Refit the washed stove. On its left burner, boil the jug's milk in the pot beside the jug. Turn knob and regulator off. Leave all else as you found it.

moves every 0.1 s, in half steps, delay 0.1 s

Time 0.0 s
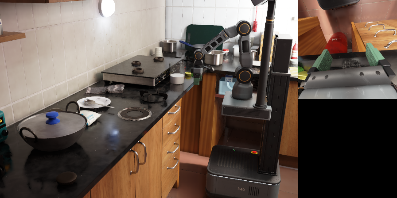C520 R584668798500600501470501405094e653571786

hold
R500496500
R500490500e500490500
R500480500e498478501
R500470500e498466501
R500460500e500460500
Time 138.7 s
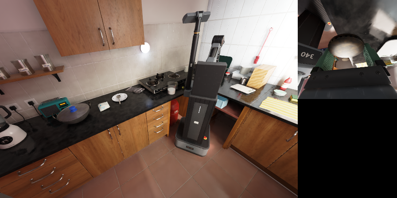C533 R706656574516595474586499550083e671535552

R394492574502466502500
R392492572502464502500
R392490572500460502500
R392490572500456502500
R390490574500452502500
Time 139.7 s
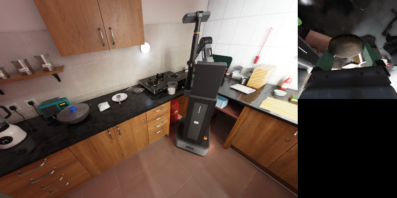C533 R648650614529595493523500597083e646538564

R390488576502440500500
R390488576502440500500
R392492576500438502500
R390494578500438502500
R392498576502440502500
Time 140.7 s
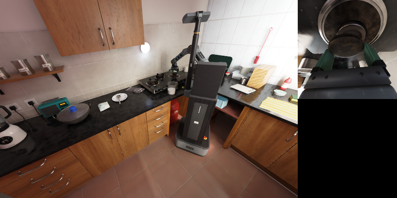C533 R595649650522595521430500571083e622556579

R500498502500500500500
hold
hold
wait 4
R502498500
hold
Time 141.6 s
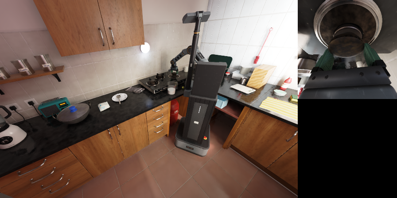C533 R594650651521595521428500570083e622557580

hold
hold
R505506508
R509514517
R509520517
R503520508
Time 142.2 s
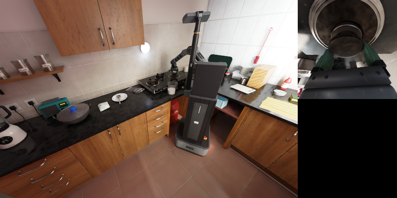C533 R596652653521596521429500570083e622558581

R500516500
R498514498
hold
hold
hold
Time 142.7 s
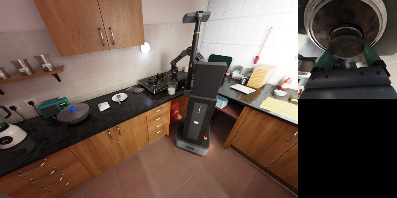C533 R595655654521595522429500570083e621560583

R506508504
R509508509
R509508509
hold
R507508507
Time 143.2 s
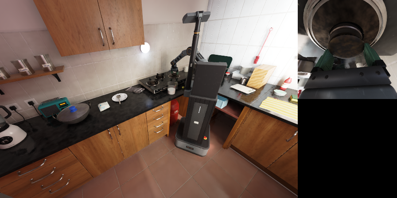C533 R596655654520596521428500570083e622560583

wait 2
R504508502
R500508498
R498508496
R495508492
R495508492
hold
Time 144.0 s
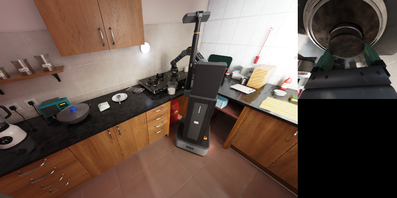C533 R595655654521595522428500570083e621560582

hold
hold
hold
R498498500
R496498500
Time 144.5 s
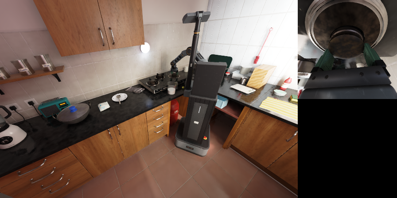C533 R595656653521595521429500570083e621560582

R496498498
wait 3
R498500500
hold
hold
R498506500
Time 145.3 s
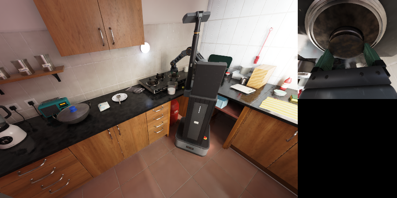C533 R595656653521595521428500570083e621561582

R498512498500500502511
hold
R496506498
hold
hold
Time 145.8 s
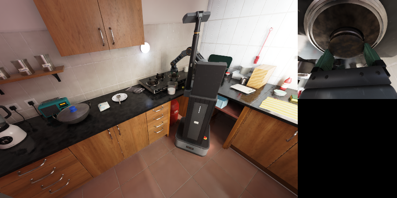C533 R595657653520596521428500570083e621561583

hold
R502500500
hold
R502500500
R502500500
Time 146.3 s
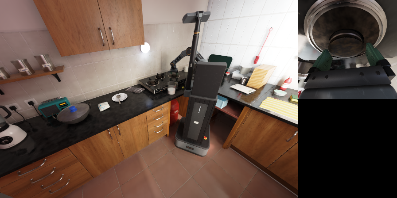C533 R594657653520596521428500570094e620561583

hold
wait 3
R502500500
hold
hold
hold
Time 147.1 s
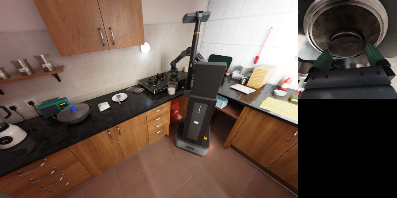C533 R595657653520596521428500570094e621561583

R510472501500500500460
R528448502500502500460
R568462507500506500460
R603496512500510498500
R619516515500512498460
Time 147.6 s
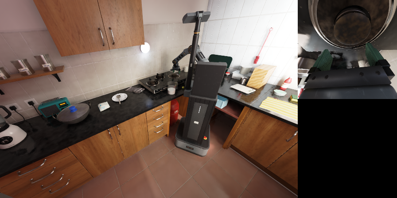C533 R602650654521596521430500571092e626556581

R623522514500512500460
R621524513500512500460
R619524513500512500467
R619526513500510500500
R617526513500510498500
